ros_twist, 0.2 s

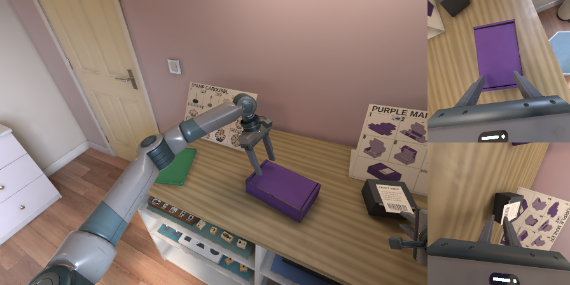R 900 -135 91, 68 36 -64, 51 40 76, 25. L 767 295 116, 9 -33 -94, -99 -17 -4, 84. Base. Camera 258 -119 755, 44 65 -62, 78 -62 -10

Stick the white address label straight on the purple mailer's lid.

right_twist: {linear: {x: 0.115, y: 0.084, z: -0.054}, angular: {x: 0.00, y: 0.00, z: 0.00}}
right_gripper: {position: 0.025}
left_twist: {linear: {x: 0.000, y: 0.000, z: 0.000}, angular: {x: 0.00, y: 0.00, z: 0.00}}
left_gripper: {position: 0.084}
cmd_vel: {linear: {x: 0.000, y: 0.000}, angular: {z: 0.00}}
